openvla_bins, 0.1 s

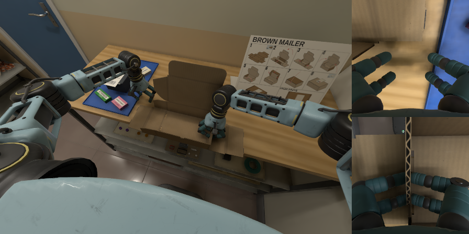R 156 88 620, -7 73 67, -96 -23 15, 0, tips 19 -8 107, 19 6 107, -19 6 103, -19 -7 104. L -163 -100 715, 10 57 82, -96 -17 24, 53, tips 19 33 117, 19 -36 119, -19 -33 116, -19 34 117. Base. Head 17 57. Camera 1425, 0 -54 -84

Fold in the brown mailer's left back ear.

128 128 128 128 128 128 0 128 128 128 128 128 128 128 128 128 128 128 128 129 137 124 128 127 129 94 128 127 127 128 129 126 128 129 127 128 127 127 128 128 128 128 128
